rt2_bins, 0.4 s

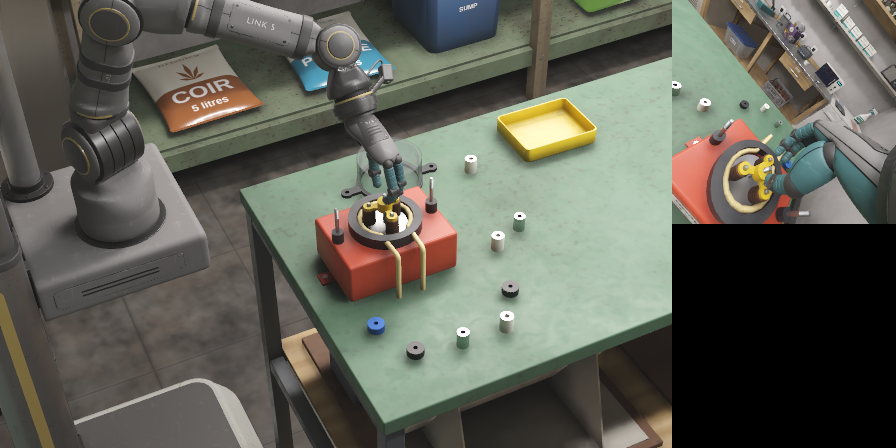R 402 -291 144, 0 0 -100, 8 -100 0, 25, tips 13 21 104, 20 58 105, 5 59 106. Base. Camera -145 -1448 1173, 28 70 -65, 91 -41 -5

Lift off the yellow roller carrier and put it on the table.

0 129 129 111 128 128 123 177 128 128 128 128 128 128 128 128 128 128 128 128
